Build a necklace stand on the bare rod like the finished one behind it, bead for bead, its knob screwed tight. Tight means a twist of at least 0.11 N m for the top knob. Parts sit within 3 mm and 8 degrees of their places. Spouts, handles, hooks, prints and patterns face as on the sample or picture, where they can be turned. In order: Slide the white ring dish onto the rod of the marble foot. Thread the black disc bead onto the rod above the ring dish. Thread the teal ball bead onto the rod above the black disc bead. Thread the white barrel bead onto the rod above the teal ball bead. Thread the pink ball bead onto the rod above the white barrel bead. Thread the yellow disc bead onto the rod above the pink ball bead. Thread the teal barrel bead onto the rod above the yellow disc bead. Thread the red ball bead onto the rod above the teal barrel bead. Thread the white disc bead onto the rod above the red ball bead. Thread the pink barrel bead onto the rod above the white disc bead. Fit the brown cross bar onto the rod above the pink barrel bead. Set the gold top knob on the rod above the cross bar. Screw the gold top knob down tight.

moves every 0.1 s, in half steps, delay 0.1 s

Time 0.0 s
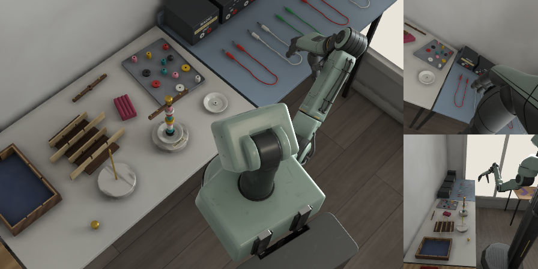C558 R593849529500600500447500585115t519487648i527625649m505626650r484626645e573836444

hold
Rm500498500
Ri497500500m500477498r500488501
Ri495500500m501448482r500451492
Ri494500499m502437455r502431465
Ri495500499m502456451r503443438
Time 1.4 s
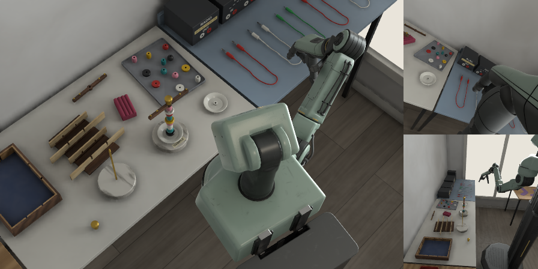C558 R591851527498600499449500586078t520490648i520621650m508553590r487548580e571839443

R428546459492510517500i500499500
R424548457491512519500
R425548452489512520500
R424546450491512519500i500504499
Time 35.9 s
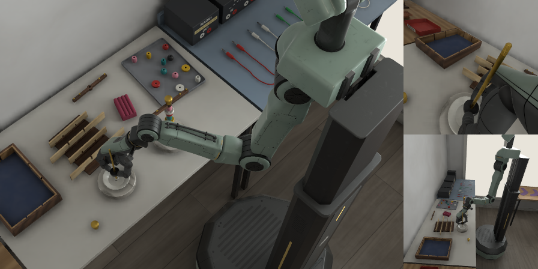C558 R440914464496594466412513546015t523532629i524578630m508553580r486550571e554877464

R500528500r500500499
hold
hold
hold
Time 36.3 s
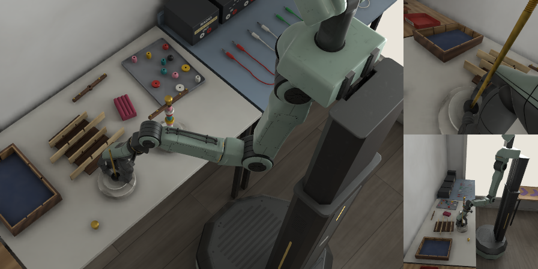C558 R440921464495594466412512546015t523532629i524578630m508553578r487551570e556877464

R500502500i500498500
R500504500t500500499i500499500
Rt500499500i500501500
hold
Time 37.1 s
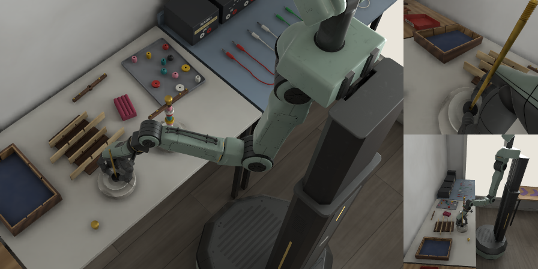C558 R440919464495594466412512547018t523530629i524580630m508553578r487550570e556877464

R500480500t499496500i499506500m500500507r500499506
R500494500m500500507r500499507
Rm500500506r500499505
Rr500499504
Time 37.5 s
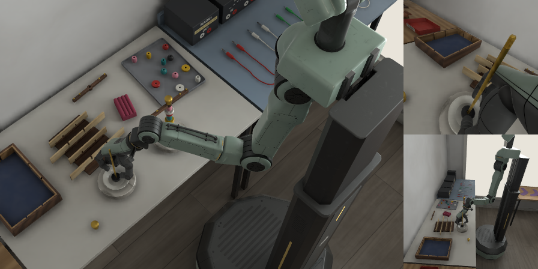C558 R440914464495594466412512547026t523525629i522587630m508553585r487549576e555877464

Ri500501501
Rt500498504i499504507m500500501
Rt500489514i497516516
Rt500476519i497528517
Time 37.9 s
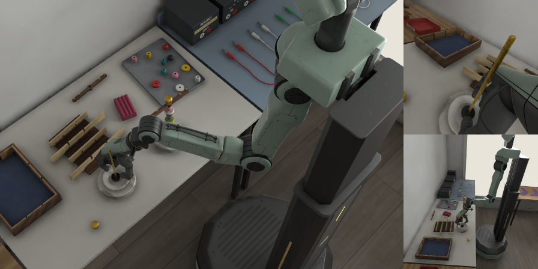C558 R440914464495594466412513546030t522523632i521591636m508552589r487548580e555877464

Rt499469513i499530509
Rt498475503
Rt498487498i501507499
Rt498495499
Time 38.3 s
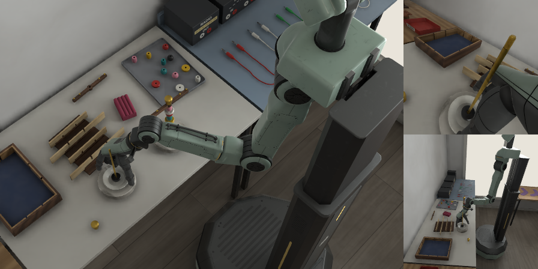C558 R440914464495594466412513546080t521490648i520624648m508552589r487548580e555877464

hold
hold
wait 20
R500486511501500502500t500509502i500492502
R499470527503498503500t500512502i500488502
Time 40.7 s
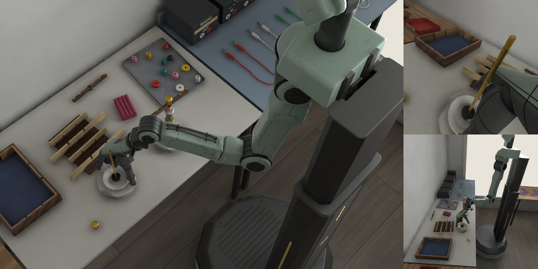C558 R440913465495594466412512546080t519489648i520623649m508552589r487548580e555877464

R492458547507496501500t500513501i500487501
R484454564509496500500t500511500i500490500
R481454578510494502500t500509500i500491500
R485458585510492502500t500509500i500490500
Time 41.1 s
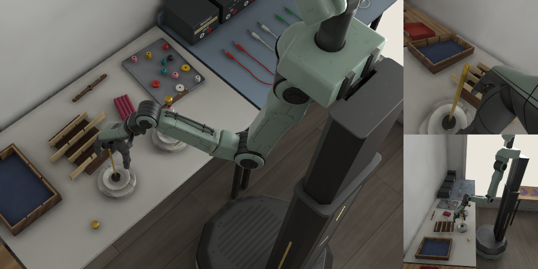C558 R437903479494596472410508544056t520505649i520607650m508552589r487548580e548875468

R496466591508490503500t500510500i500489500
R508474594506490504500t500509500i500490500
R522484595504490505500t500509500i500490500
R532490593502488506500t500509500i500490500
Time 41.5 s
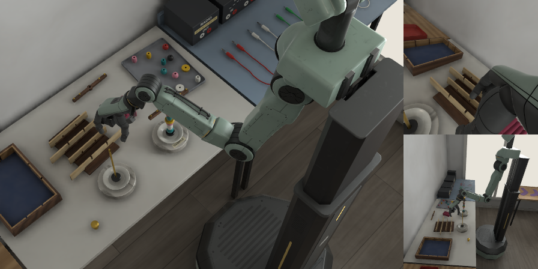C558 R437897497494597475407504538040t520515649i520595650m508552589r487548580e544874472

R539498590502486506500t500509500i500495500
R542502591502486504500t500509500i500495500
R544506590501486502500t500502499i500495499r500500499
R543510588502486499500i499498500r500500501
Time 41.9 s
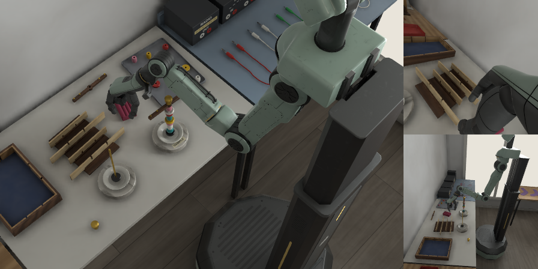C558 R445897518493597475404500528024t519526649i520586650m508552589r487548580e545873480

R543514588502486499500t500502500i500499500r500500501
R543516588502484499500t500503500i500497500r500500499
R543518588502484499500t500500501i500499500r500500499
R540520587504484498500t500501500i500499500
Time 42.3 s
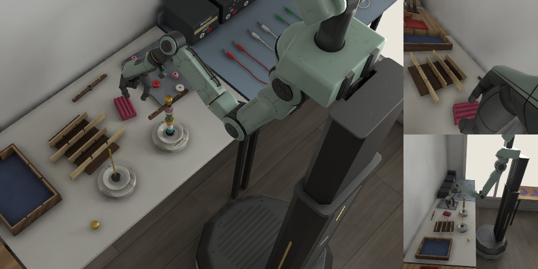C558 R455900538496597475401499516022t520527649i520584650m508552589r487548579e544871490

R540520587504486498500i500501500r500500501
R542520586504486498500
R541518589504484498500
R541516589504484498500
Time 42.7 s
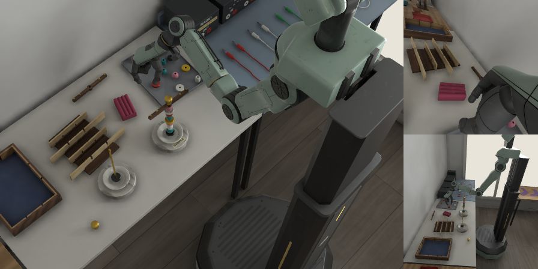C558 R464905558499597477400500504022t520528649i520584650m508552589r487548580e542866502

R541516589504486500500
R539518585504486500500
R537524575504488500500
R532532564504490500500
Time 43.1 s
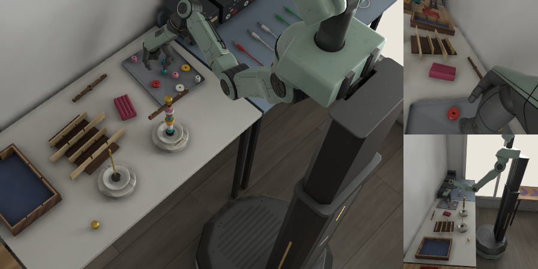C558 R472909577501598479400499492022t520528649i520584650m508552589r487548580e541856518

R522538541504494498500
R510536518
R503522501
R500506500
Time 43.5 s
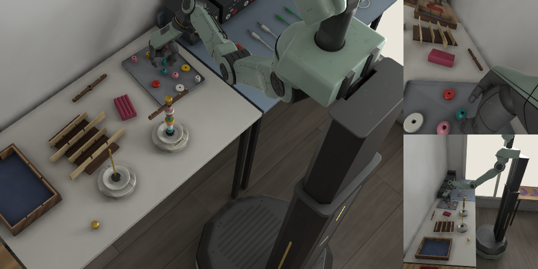C558 R477917585502598480401500488022t520528649i520584650m508552589r487548580e540849528

hold
hold
R498516496500498500500
R499532494
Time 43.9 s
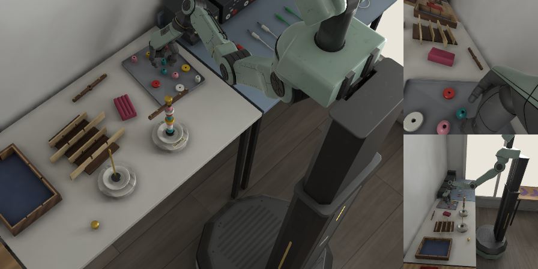C558 R477918585502598481401500488022t520528649i520584650m508552589r487548580e540849527

R501536493
R501530493
R500518496
hold
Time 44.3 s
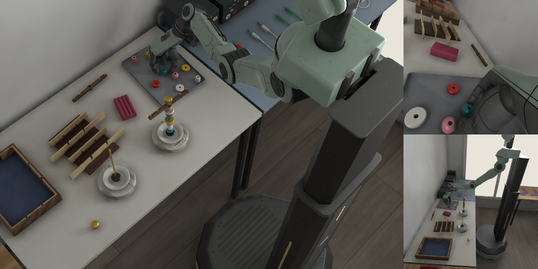C558 R477925584503598481401500488022t520528649i520584650m508552589r487548580e540848528

hold
R500500500t500502500i500498500
Rt500505500i500495500
Ri500495500
Rt499504500i500494500
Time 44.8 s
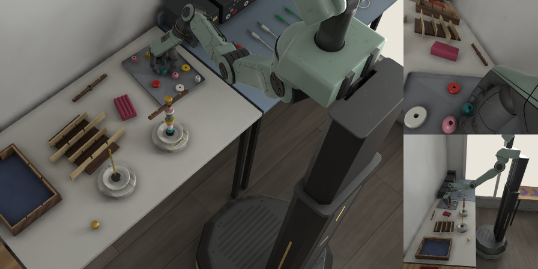C558 R477925584502598481401500488017t520531649i520581650m508552589r487548580e540848528

Rt499504500i500494500
Rt500504500i501494500
Rt500504500i500497500
Rt501503499i501496499r500500499
Rt501506498i501492497m500500497r500500497
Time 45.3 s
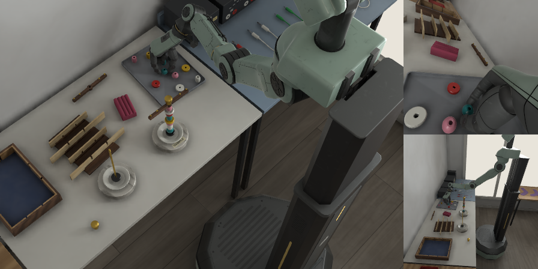C558 R477925584502598481401500488011t519535649i521576651m508552589r487548580e540848528

Rt501510497i502489496m500500496r500500496
R500498500i501491497m500500496r500500496
R498480496i501491498m500500496r500500496
R497462488501502502500m500500496r500500497
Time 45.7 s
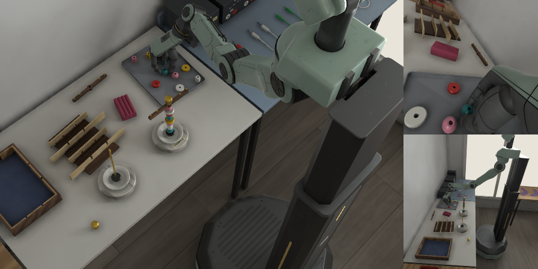C558 R477925584502598481401500488010t520535648i521574650m508553586r487548576e540848528

R491454475501504502500m500500496r500501497
R487454460500506500500m500500496r500501497
R485456450499508498500
R482460438499510498500m500500497r500501497
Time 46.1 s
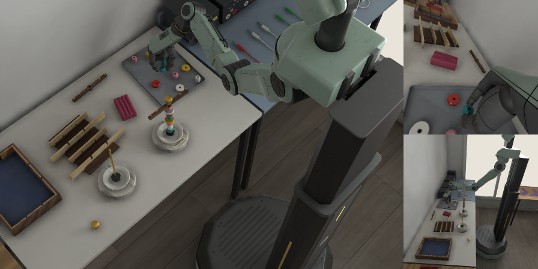C558 R475915578501598482400499491010t520535648i521575650m508553580r487549572e542855520

R475462428498512501500
R474462420498512501500m500501497r500501498
R473462412498514501500
R470460411498516501500r500502499
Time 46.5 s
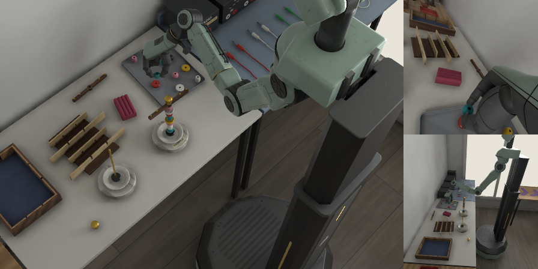C558 R470906563500598482400500499010t520535648i521575650m508553577r487550569e544865506

R471456412498516501500
R471454412499514498500
R473456412499514498500
R471456412498516501500
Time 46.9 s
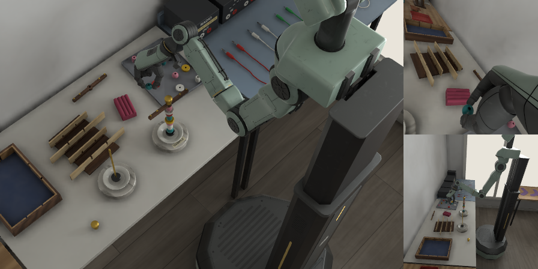C558 R464897543498598482401500512010t520535648i521575650m508554576r487552567e547871492

R471456412498516501500
R470458411498514501500
R472460410498514501500
R473460412498514501500
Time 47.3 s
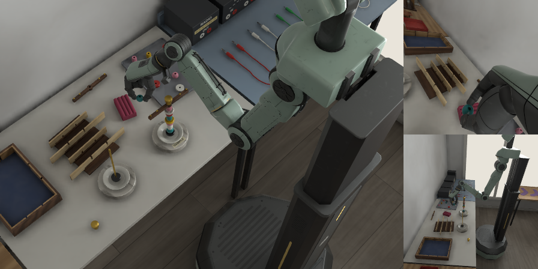C558 R458887523496598482403500524010t520535648i521575650m508554576r487552567e548873482

R473460412498516501500
R471460412500516500500
R470462411500514500500
R470462411497514499500
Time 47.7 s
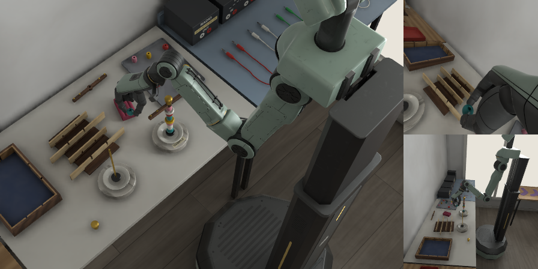C558 R452878503493598483407499536010t520535648i521575650m508554576r487552567e547874475

R470460411498516501500
R473458412500514500500
R473458412499512498500
R472462416498512501500
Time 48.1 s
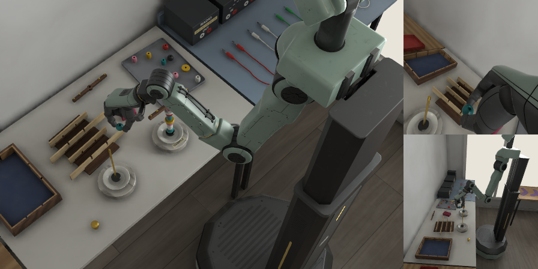C558 R446869483491598484411500546010t520535648i521575650m508554576r487552567e541873469

R475474422498512501500
R481496441500508500500
R489514465500504500500
R496514486
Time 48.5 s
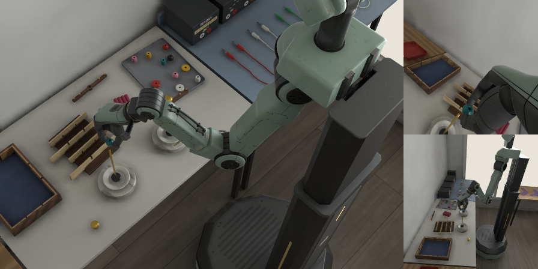C558 R441864466490598485416499554010t520535648i521575650m508554576r487552567e534871463

R499506498
hold
hold
R498504501499500498500
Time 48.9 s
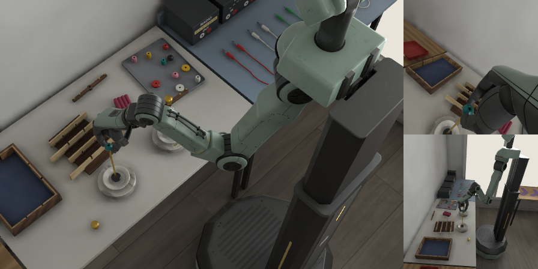C558 R440866464489598485416500555010t520535648i521575650m508554576r487552567e535871462

R499506503
R499508503
R499508503
R500510500
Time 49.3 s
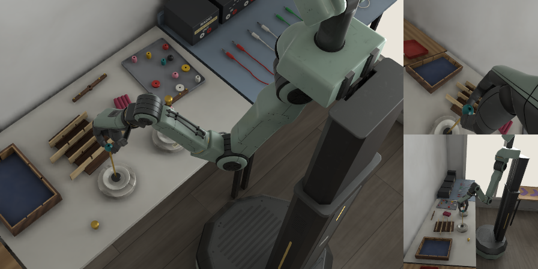C558 R440867465490598484416501555010t520535648i521575650m508554576r487552567e535871462

R502512499
R503518501495500504500
R502526504490500507500
R502534506481500512500
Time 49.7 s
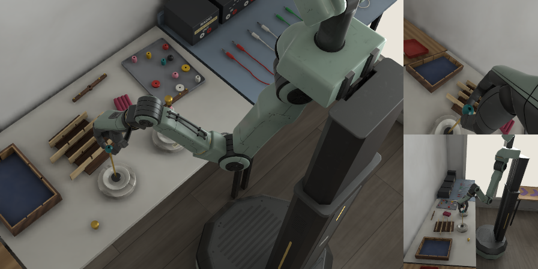C558 R440870465489598483416500554010t519535648i521575650m508554576r487552567e538873462

R504540505475500517500
R505544507473500518500
R504550505473502518500
R503564503481502512500
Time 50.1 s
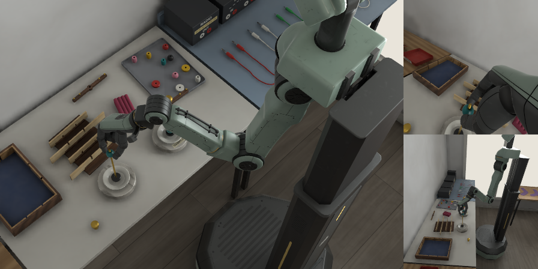C558 R440878465479592466416501554010t519535648i521575650m508554576r487552567e550876465

R501578502
R500586500
R500586500
R500582500
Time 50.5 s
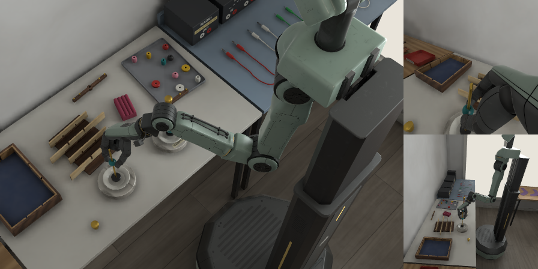C558 R440894465474588459416501554010t519535648i521575650m508554576r487552567e561877464

R500578500
R500564500
R500544500
R500524500
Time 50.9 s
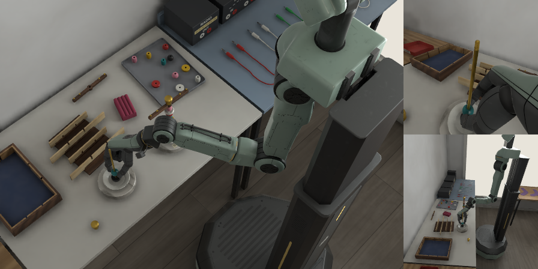C558 R440910465474588459416501554010t519535648i521575650m508554576r487552567e566878463

hold
hold
hold
Rt501505499i501495499
R500502500t501500500i500499500
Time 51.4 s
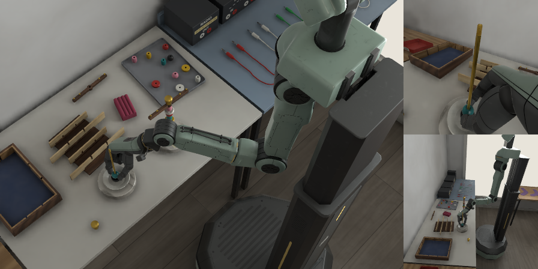C558 R440913465474588459416501555010t519535648i521575650m508554576r487552567e567878463

R500504500t500499500i500501500
R500500500
R505480507500502500500t500499500i500501500
R510456513502504499500t500499500i500501500
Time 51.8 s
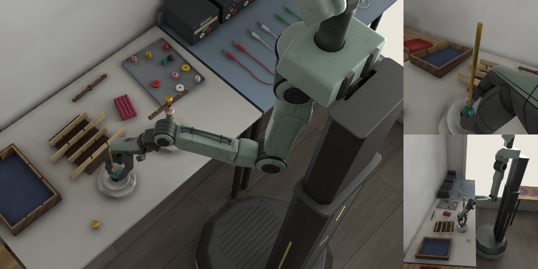C558 R440913466474588459416501555013t519533649i521576650m508554576r487552568e567878463

R515432520504508498500t500495500i499505500m500500501r500499501
R516416528504512498500t500494500i499507499m500499506r500498505
R517410539504516498500t500497500m500499505r500497508
R518410547502518499500m500499508r500497508
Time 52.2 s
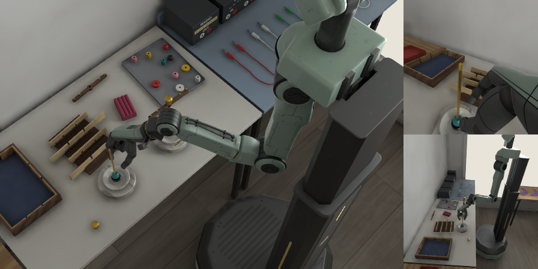C558 R444897471472589463421500561020t519528649i520582650m508553580r487550571e567878463

R518420562500516500500i500501500m500501505r500499506
R520430576496514502500m500501505r500500504
R524442585495514504500m500500503
R526452591495512504500m500500503
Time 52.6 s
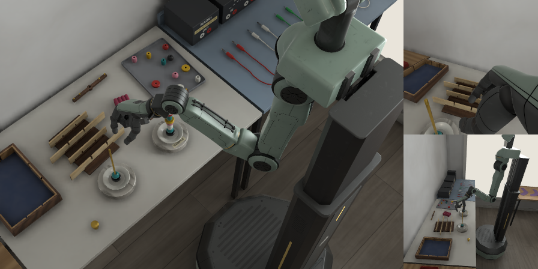C558 R448880486466588466429500571021t519529649i520584650m508553586r487549579e562877465

R531464596494512507500
R535474596494512507500m500500502
R543484595494512507500
R549492592496512506500
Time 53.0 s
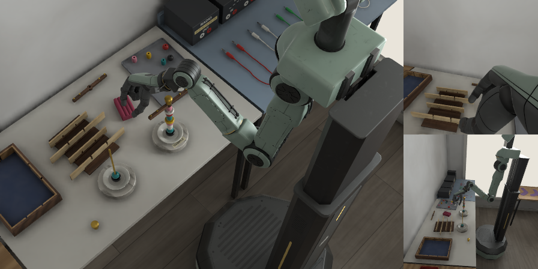C558 R454873507459584465436500577021t519529649i520584650m508553589r487549579e560877469

R558504588496512506500
R564514583498514505500
R568522577498516505500
R572528571497516503500
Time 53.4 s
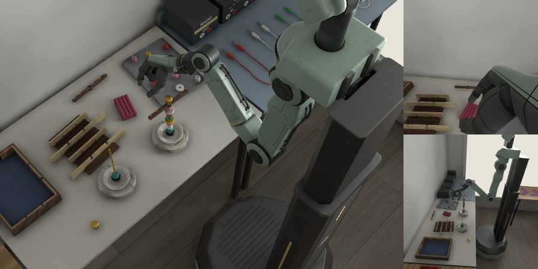C558 R467874527451581467444500583021t519529649i520584650m508553589r487549579e563877470

R573538567499514503500
R572544565499514503500
R570550561497516503500
R569552559498516505500
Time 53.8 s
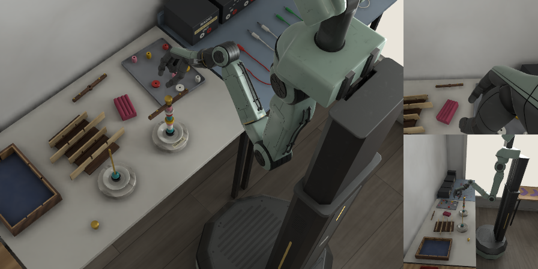C558 R483883543445578471453500588021t519529649i520584650m508553589r487549579e568878466

R569556557500516504500
R569556557499516503500
R569556557499516503500
R569556557500516504500
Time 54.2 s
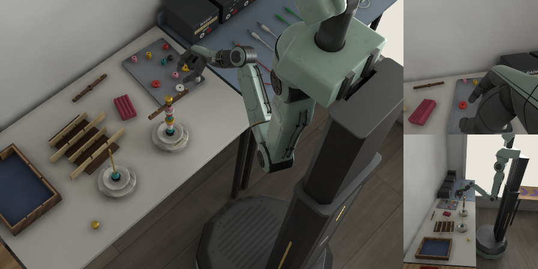C558 R498895556439576476464500593021t519529649i520584650m508553589r487549579e570878463

R570556557500516504500
R568556556499514503500
R560560552499514503500
R546562545499512503500
